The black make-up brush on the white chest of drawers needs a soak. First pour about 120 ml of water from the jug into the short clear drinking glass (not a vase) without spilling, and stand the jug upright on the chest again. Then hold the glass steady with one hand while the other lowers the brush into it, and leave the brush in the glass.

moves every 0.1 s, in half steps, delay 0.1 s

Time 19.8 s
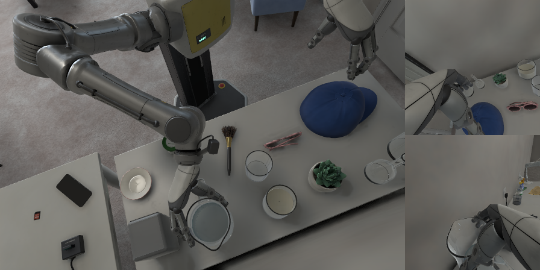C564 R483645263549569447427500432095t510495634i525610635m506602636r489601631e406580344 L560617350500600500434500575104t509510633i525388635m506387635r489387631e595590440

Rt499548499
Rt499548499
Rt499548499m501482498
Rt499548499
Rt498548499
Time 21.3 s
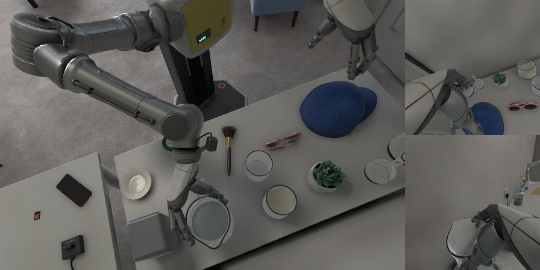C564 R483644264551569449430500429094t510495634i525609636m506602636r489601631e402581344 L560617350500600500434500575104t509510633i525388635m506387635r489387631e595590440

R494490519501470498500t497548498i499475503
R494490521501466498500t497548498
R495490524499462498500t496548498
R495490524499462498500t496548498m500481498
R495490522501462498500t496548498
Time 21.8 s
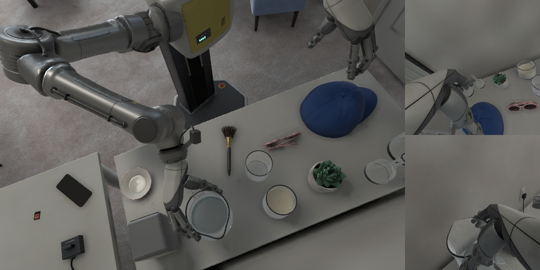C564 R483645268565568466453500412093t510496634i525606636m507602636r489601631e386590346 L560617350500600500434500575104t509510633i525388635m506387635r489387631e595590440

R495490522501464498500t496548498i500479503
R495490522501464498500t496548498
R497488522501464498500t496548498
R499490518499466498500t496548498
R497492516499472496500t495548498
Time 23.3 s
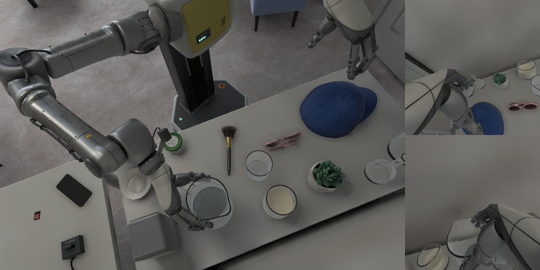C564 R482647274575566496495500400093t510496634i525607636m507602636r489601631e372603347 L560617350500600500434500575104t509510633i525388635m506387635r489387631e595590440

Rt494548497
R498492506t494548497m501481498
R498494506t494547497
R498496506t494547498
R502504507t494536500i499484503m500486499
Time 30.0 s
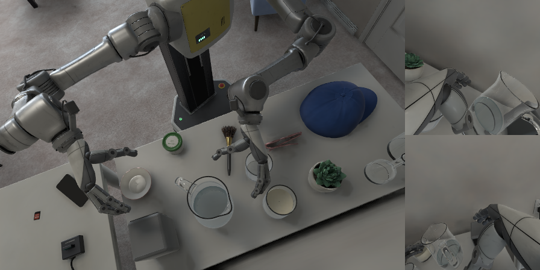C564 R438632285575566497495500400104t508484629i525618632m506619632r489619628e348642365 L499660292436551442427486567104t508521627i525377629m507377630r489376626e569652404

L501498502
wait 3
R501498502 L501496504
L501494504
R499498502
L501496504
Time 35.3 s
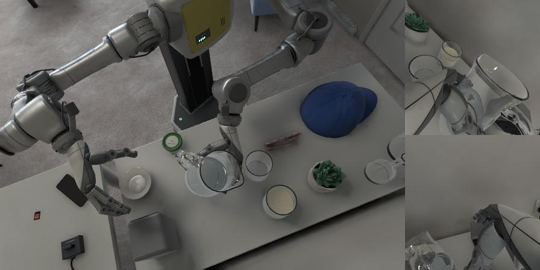C564 R438632284575566497495500400104t508484629i525618632m506619632r489619628e348642365 L483660298427535442433445550104t509508633i526388634m507385634r489382629e566643401

L497498572515492534500t492467499e525564522
L498498568513494533500t492467499e512588522
L498498560512494531500t492467499e497600522
L499500550512494531500t492467499i498536503e485602523
L503498537512496531500t492467499e481590521
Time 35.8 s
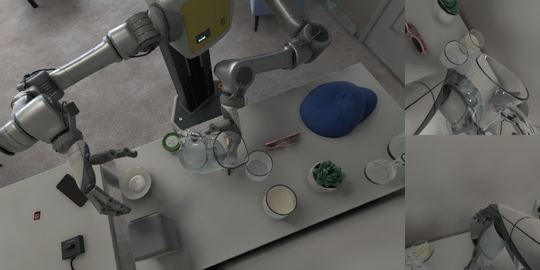C564 R438632284575566497495500400104t508484629i525618632m506619632r489619628e348642365 L483661313424522439447424539104t509508633i525388634m507385634r489381629e569664407

L504500526510498530500t492467499r501511503e482572519
L505500516508498528500t492467499e487554517
L506502508508498523500t492467499m500531501
L505500504507500519500t492467499i499535503
L504500501505500516500t492467498
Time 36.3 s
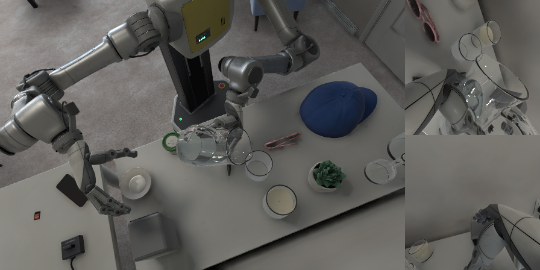C564 R438632284575566497495500400104t508484629i525618632m506619632r489619628e348642365 L485663316421511439463413532104t509507633i526388634m508384635r490381628e566677411

L503496503502500513500t492467498
L503496503501500509500t493468498
Lt493468498
L501492504501500504500t493468499
Lt493468499
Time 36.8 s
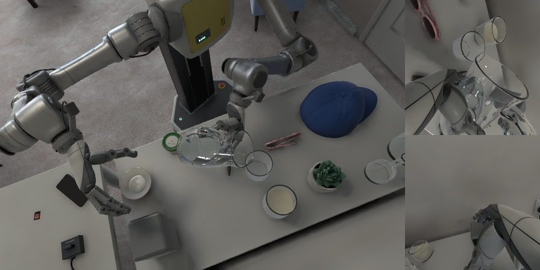C564 R438632284575566497495500400104t508484629i525618632m506619632r489619628e348642365 L485663315421507439469410531104t509506633i527387634m508383635r490381628e566679413

L498492506501500504500t493468499
Lt493468499
L501492504t493468499
L503494505503500505500t494468499
L503494505504500507500t494468499
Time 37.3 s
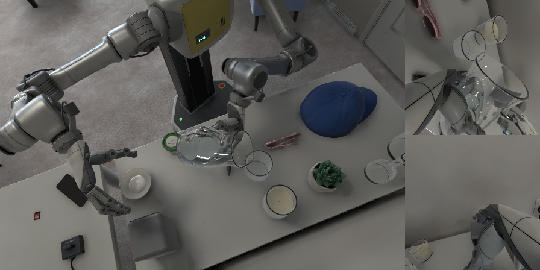C564 R438632284575566497495500400104t508484629i525618632m506619632r489619628e348642365 L485663315421506439470409530104t509506633i527387634m508383635r490381628e566680413

L502494507503498509500t494468499e488518505
L504494507503498511500t494468499
L503494509505498512500t494468499e482524505
L502490507505498512500t494468499e484518504
L501490504505498512500t501458499i497536502m498528500r499508502e485514502
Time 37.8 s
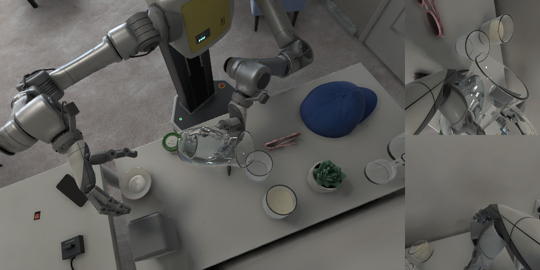C564 R438632284575566497495500400104t508484629i525618632m506619632r489619628e348642365 L486663316421502438477406527104t509506633i527387634m508383635r490381628e563685414

L501488504503500511500t501458499e489510501
L501488504503500511500t501458499e490508499
L501486504503500511500t501458499e490506499
L501486502503500511500t501458499e490506499
L501486502503500509500t501458499e490504499
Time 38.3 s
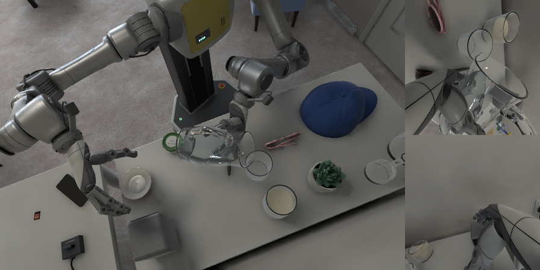C564 R438632284575566497495500400104t508484629i525618632m506619632r489619628e348641365 L486662316421497438484404524104t509506633i526387633m508383634r490380628e561687415

L501486504503500509500t501459499e490504497
Lt501459499r499508502e492504498
L501490504502500507500t501459499
Lt501459499
L501490504t501459499
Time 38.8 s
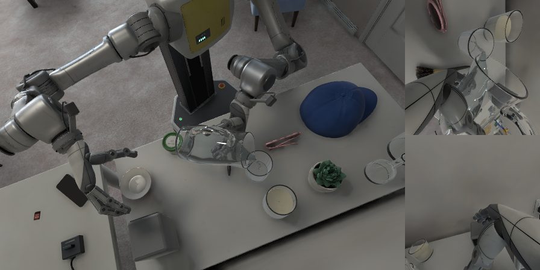C564 R438632284575566497495500400104t508484629i525618632m506619632r489619628e348642365 L487661316422495438489403522104t509505633i526387633m508383634r489380627e560688415

Lt501459499
L499490504t501459499r500507502
L499492504501500504500t501459499
Lt501459499
Lt501459499
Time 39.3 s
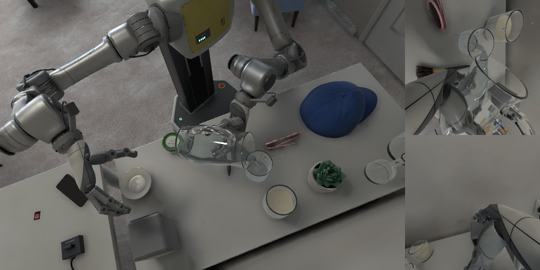C564 R438632284575566497495500400104t508484629i525618632m506619632r489619628e348642365 L486660316422494438490403522104t510505633i526387633m508382634r489379627e560688415

L501492504t501459499
Lt501459499
Lt501459499
Lt501459499
Lt501459499
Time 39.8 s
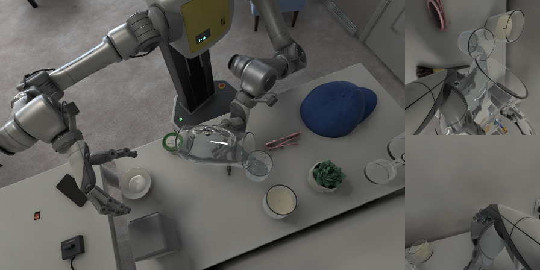C564 R438632284575566497495500400104t508484629i525618632m506619632r489619628e348642365 L487660316422494438490403522104t510505633i526387633m508383634r489379627e560688415

Lt501459499
L498492506t501459499
Lt501459499
Lt501459499
Lt501459499
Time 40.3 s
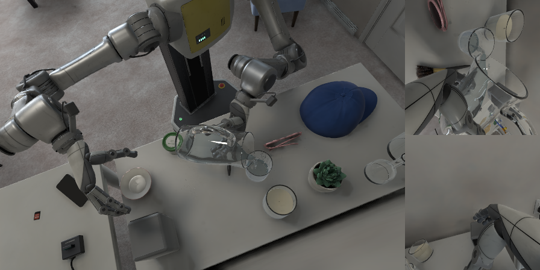C564 R438632284575566497495500400104t508484629i525618632m506619632r489619628e348642365 L486660316422494438490403522104t510505633i526387633m508383634r489379627e560688415

Lt501459499
Lt501459499
Lt501459499
Lt501459499
Lt501459499
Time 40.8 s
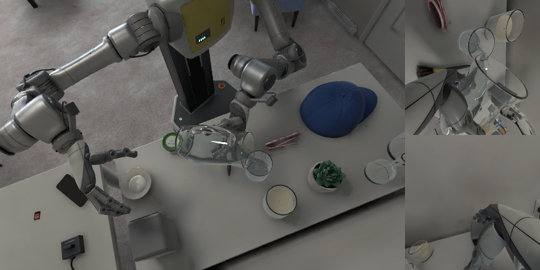C564 R438632284575566497495500400104t508484629i525618632m506619632r489619628e348642365 L486660316422494438490403522104t510505633i526387633m508383634r489379627e560688415

L501490504t501459499
Lt501459499
L501490504501500504500t501459499
Lt501459499
Lt501459499
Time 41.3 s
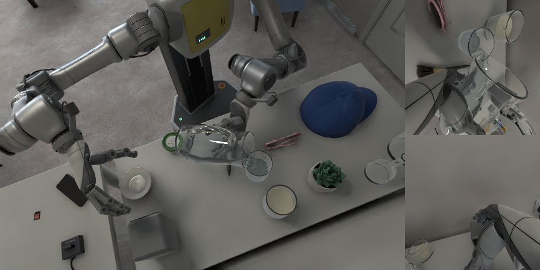C564 R438632284575566497495500400104t508484629i525618632m506619632r489619628e348642365 L487660316422494438491403522104t510505633i526387633m508383634r489379627e560689415

L499492504t501459499
Lt501459499
Lt501459499
Lt501459499
Lt501459499
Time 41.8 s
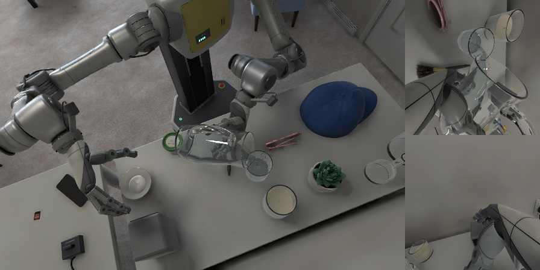C564 R438632284575566497495500400104t508484629i525618632m506619632r489619628e348642365 L486660316422494438491403522104t510505633i526387633m508383634r489379627e560688415

Lt501459499
L501492504t501459499e490502499
L501490504501500504500t501459499
Lt501459499
L499490504501500504500t501459499
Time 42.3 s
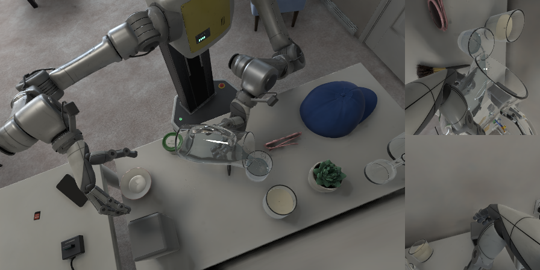C564 R438632284575566497495500400104t508484629i525618632m506619632r489619628e348641365 L487659316422493438492403522104t510505633i526387633m508383634r489379627e559689415

Lt501459499
Lt501459499
Lt501459499
Lt501459499
L501492504t501459499
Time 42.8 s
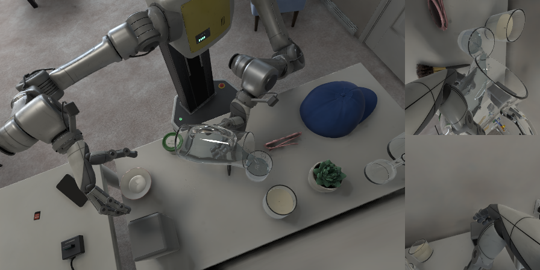C564 R438632284575566497495500400104t508484629i525618632m506619632r489619628e348641365 L487659316422492438492403521104t510505633i526387633m508383634r489379627e559689415

Lt501459499
Lt501459499
Lt501459499
Lt501459499
Lt501459499
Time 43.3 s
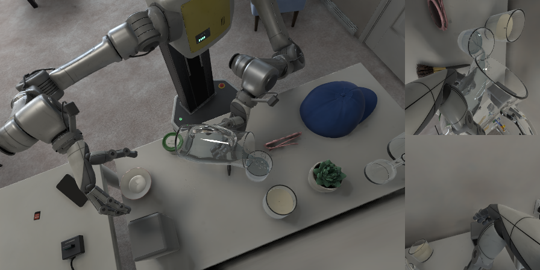C564 R438632284575566497495500400104t508484629i525618632m506619632r489619628e348641365 L487659316422492438492403521104t510505633i526387633m508383634r489379627e559689415

Lt501459499
L499494504500500500500t501459499
L499498504499500498500t501459499
L498502506498500493500t501459499
L498504506495500488500t501459499
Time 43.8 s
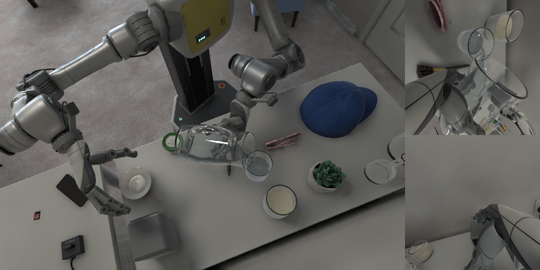C564 R438632284575566497495500400104t508484629i525618632m506619632r489619628e348641365 L486660316422494438489403522104t510505633i526387633m508383634r489379627e559689415

L496504505495500484500t501459499
L496504505493500481500t501459499
L498498506493500481500t501459499
L498494506495500484500t501459499
L499490504495500488500t501459499
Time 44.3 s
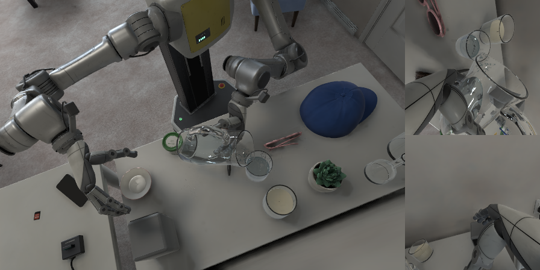C564 R438632284575566497495500400104t508484629i525618632m506619632r489619628e348641365 L486663317421504438473408528104t510505633i526387633m508383634r489379627e560686414

L499492504498500493500t501459499
Lt501459499
Lt501459499
L501492504499500502500t501459499
Lt501459499
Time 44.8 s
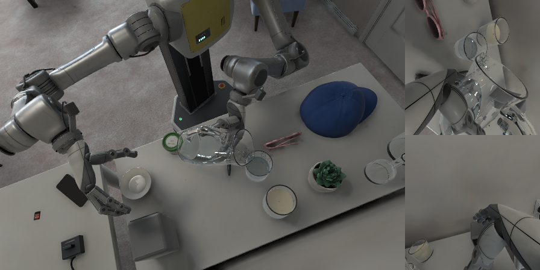C564 R438632284575566497495500400104t508484629i525618632m506619632r489619628e348641365 L486663316422507438469409529104t510505633i526387633m508383634r489379627e561685413

Lt501459499
Lt501459499
Lt501459499
Lt501459499
Lt501459499
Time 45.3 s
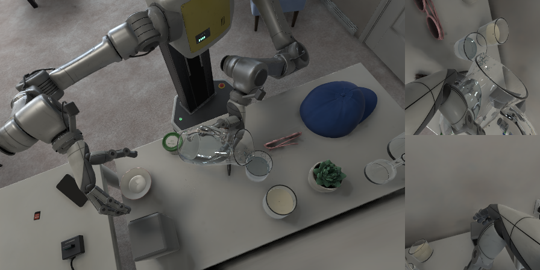C564 R438632284575566497495500400104t508484629i525618632m506619632r489619628e348641365 L486663316422507438469409529104t510505633i526387633m508383634r489379627e561685413

Lt501459499
Lt501459499
Lt501459499
Lt501459499
Lt501459499
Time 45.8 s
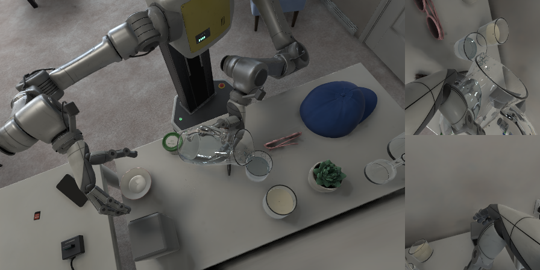C564 R438632284575566497495500400104t508484629i525618632m506619632r489619628e348641365 L486663316422507438469409529104t510505633i526387633m508383634r489379627e561685413

Lt501459499
Lt501459499
Lt501459499
Lt501459499
Lt501459499
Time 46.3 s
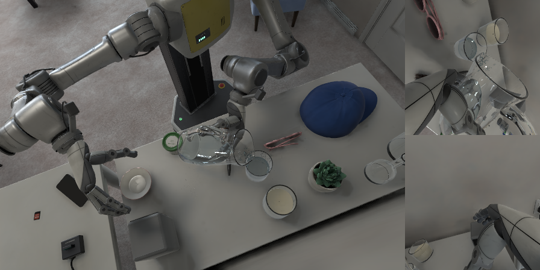C564 R438632284575566497495500400104t508484629i525618632m506619632r489619628e348641365 L486663316422507438469409529104t510505633i526387633m508383634r489379627e561685413

Lt501459499
Lt501459499
Lt501459499
Lt501459499
Lt501459499
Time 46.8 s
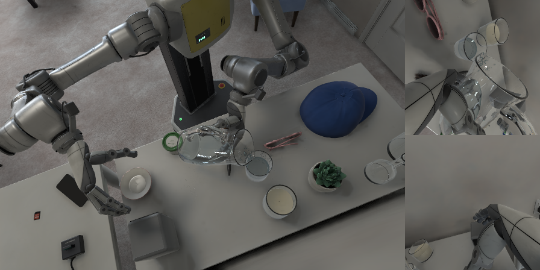C564 R438632284575566497495500400104t508484629i525618632m506619632r489619628e348641365 L486663316422507438469409529104t510505633i526387633m508383634r489379627e561685413

L498492506500500500500t501459499
L496490505499500496500t501459499
L494486506495500490500t501459499
L492482506493500483500t501459499
L490482505492500479500t501459499
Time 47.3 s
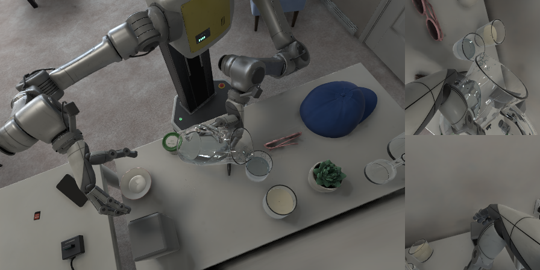C564 R438632284575566497495500400104t508484629i525618632m506619632r489619628e348641365 L485662317422511438462413532104t510505633i526387633m508383634r489379627e561683412

L490480499491502474500t501459499
L490482484490504472500t501459499m499528501
L491484468490506472500t501459499
L494488452487508473500t501459499e492446470
L495488440487510473500t501459499e490440470
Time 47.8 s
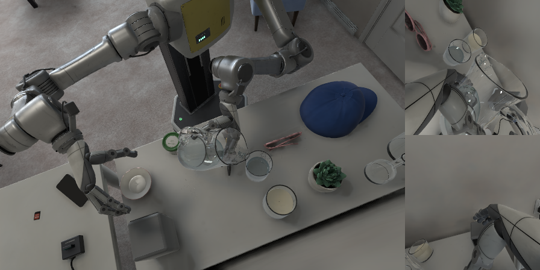C564 R438632284575566497495500400104t508484629i525618632m506619632r489619628e348641365 L482660310424525440443429541104t509505633i526387633m507383634r489380627e560672406

L499488435487512473500t500459499e492430470
L497486434485512473500t500459499e490422470
L499488435485510473500t500459499e487422473
L498488437485510473500t500459499e481420473
L498488439483510472500t500459499e476422476
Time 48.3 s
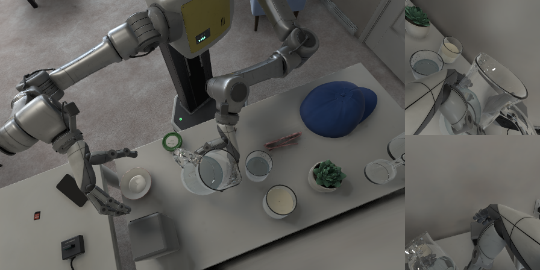C564 R438632284575566497495500400104t508484629i525618632m506619632r489619628e348641365 L480660292426538444433451555104t509506633i526387633m507383634r489380627e557653399

L499488441483510472500t500458499e470420476
L500486446483508472500t500458499e464430481
R500496506e499500498 L501486450483508472500t500458499e457438483
L502494461484506476500t500458499e462452486
Re499500498 L504502468487504481500t500458499e462464488
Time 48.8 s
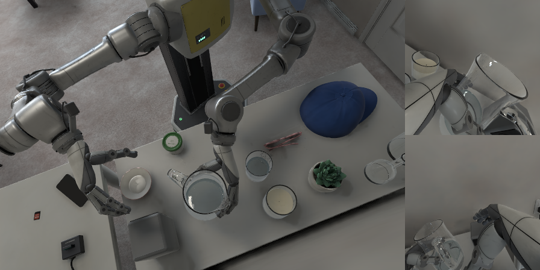C564 R438632284575566497495500400104t508484629i525618632m506619632r489619628e348641365 L479660277432547444429477567104t509506633i525387633m507383634r489380627e549637394

L504514480491502487500t500458499e471476491
L505518489494500492500t500458499e479482494
L507518498t500458499e487490496
L505512504t500458499e490494497
L504508507500500500500t500458499
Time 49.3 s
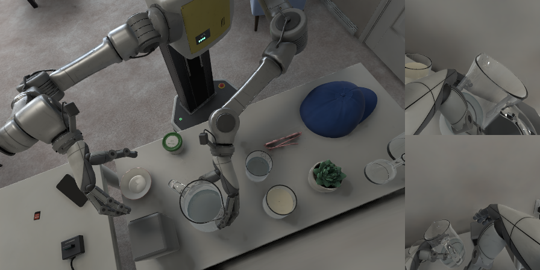C564 R438632284575566497495500400104t508484629i525618632m506619632r489619628e348642365 L479666273434549443429485569104t509506633i525387633m507383634r489380628e545633393

L504504507t499458499
Re501500496 L503498505t499458499e489494496
L503496505t499458499
Lt499458499i498535503
Lt499458499
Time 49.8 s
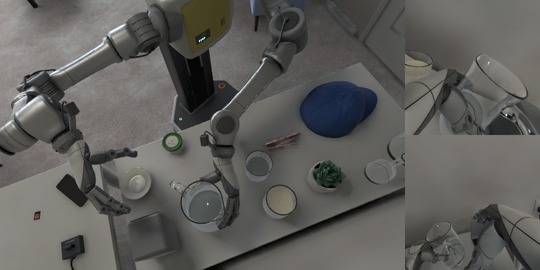C564 R438632284575566497495500400104t508484629i525618632m506619632r489619628e348642365 L479668274434549443429485569104t509506633i526387633m507383634r489380628e545633393

Lt499458499
Lt499458499
L501498504500500500500t499466500i499528503m500520501r500505501
Lt499487501i500511502m500508501r500502501
L501496504t500501500i500499500m500499500r500499500
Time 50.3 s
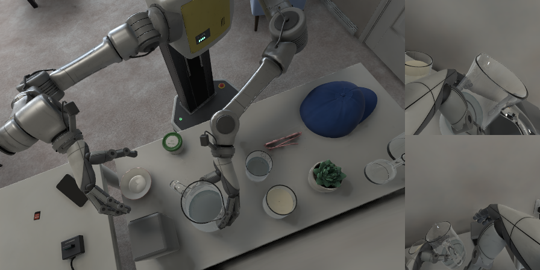C564 R438632284575566497495500400104t508484629i525618632m506619632r489619628e348642365 L480668274434550443429485569104t509506633i526387633m507382634r489380627e545633393

hold
L503496505498500499500t500501500i500501500m500501500r500500499
L502494507t500500501i500501499m500500499r500499499
Lt500501500i500498498m500498498r500497498
L500494506t499506498i500492495m500494495r500494496
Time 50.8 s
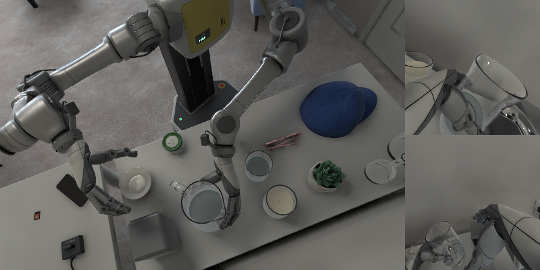C564 R438632284575566497495500400104t508484629i525618632m506619632r489619628e348642365 L480667274434549443429486569104t509511633i526384631m507380632r489378626e546633393

L503496505t498514493i499486491m500491493r500491493
L508496509t499512494i499489494m500495496r500494495
L513496512t499506496i500494497m499499499r500498498
L521492521t500500499i500500501m499503502r500501501
L527492529i500502502m500503502r500502502
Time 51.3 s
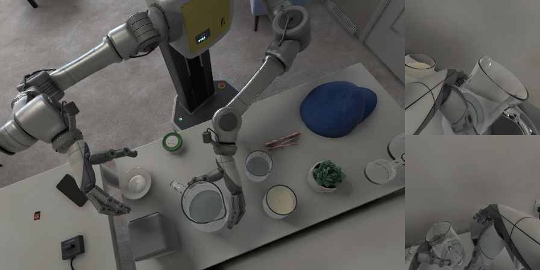C564 R438632284575566497495500400104t508484629i525618632m506619632r489619628e348642365 L482666276435549443429486569104t507521627i525372624m506374628r489371621e549633394

L539488537i500503502r500503502e552512516
L545484543i500503502r500503502e559528518
L545482543i500503502r500503502e557524519
L540482539i500503502r500503502
L530482530r500502502
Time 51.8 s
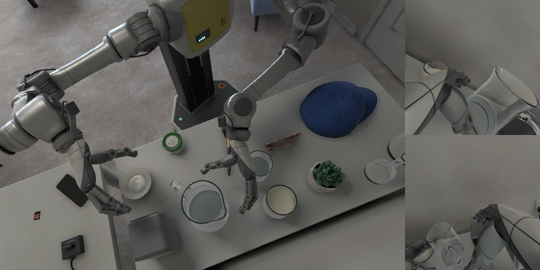C564 R439632284575566497495500400104t508484629i525618632m506619632r489619628e348642365 L493663285435549442429486569104t508521627i525376628m507376629r489375624e564636400

L521486521i500501501
L511492512
hold
hold
hold
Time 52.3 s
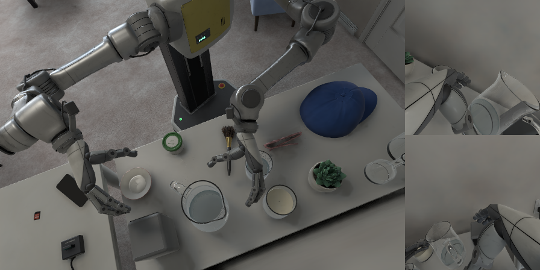C564 R438632284575566497495500400104t508484629i525618632m506619632r489619628e348642365 L496662288435549443429486569104t508521627i525377628m507376629r489376625e568635402

hold
hold
Lt500499501i500501501m500501500r500501500
Lt500496503i500505503m500503502r499521504
Lt501492505i501509505m500507504r498557494
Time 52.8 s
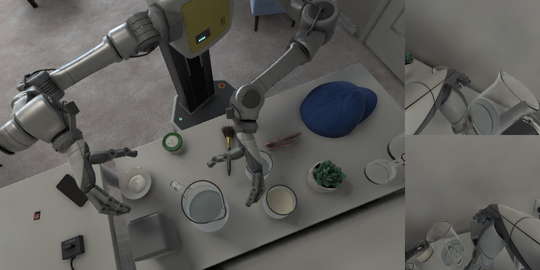C564 R438632284575566497495500400104t508484629i525618632m506619632r489619628e348642365 L496662288435549443429486569104t508520628i525378630m507377629r489380626e568635402

Lt501490505i501511506m500509506r500575463
Li501507504m500508505r501557446
Li500503502r502524453
hold
hold
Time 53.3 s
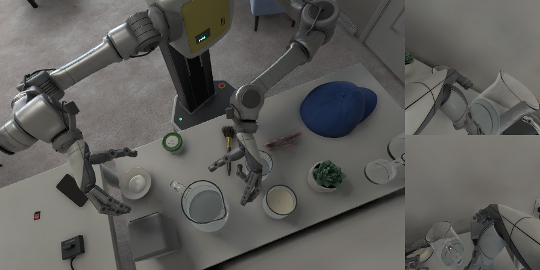C564 R438632284575566497495500400104t508484629i525618632m506619632r489619628e348642365 L496661288435549443429486569104t509510633i526389635m507387636r489456573e568635402

hold
Le491534495
L499498504e488572498
Le481594500
Le469600499
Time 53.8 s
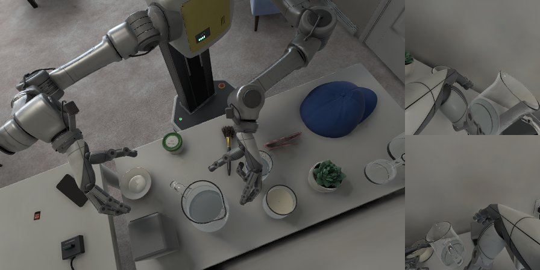C564 R438632284575566497495500400104t508484629i525618632m506619632r489619628e348642365 L495662288434550443429486569104t509510633i526390636m507387636r489457571e567647402

Le458598500
L501498504t501495501i500500499m500502500e457588504
L500498508499502498500t501492501i500503500m500506500e472554504
L500496513497508495500t502489501i500506500m500509500
L497496522494516492500t502489500i500506499m500510500
